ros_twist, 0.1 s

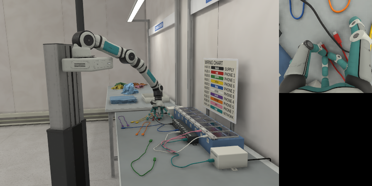R 440 450 856, 10 -37 -92, -25 89 -39, 8, tips 0 -10 130, 93 -31 143, 9 9 132, -9 9 132, -102 -33 138. Base. Camera 803 -1355 1366, -27 95 -16, 96 27 -3

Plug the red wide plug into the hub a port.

twist: {linear: {x: 0.001, y: -0.003, z: 0.038}, angular: {x: 0.00, y: 0.00, z: 0.00}}
gripper: {position: 0.005}
thumb: {thumb_x: 0.000, thumb_y: 0.000, thumb_z: 0.000}
index: {index_x: 0.000, index_y: 0.000, index_z: 0.000}
middle: {middle_x: 0.000, middle_y: 0.000, middle_z: 0.000}
ring: {ring_x: 0.003, ring_y: -0.012, ring_z: 0.003}
little: {little_x: 0.000, little_y: 0.000, little_z: 0.000}
cmd_vel: {linear: {x: 0.000, y: 0.000}, angular: {z: 0.00}}
